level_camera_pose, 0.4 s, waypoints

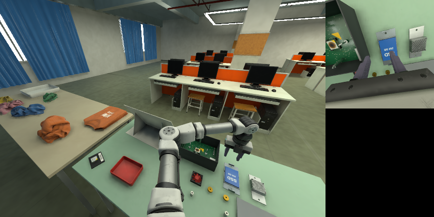R 389 542 390, 1 100 0, 88 -1 -47, 50. Base. Camera 673, 0 51 86, 100 0 0
R597635348501600500588499453050 B500500500

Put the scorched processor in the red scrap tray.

R566638375500600500588500453050
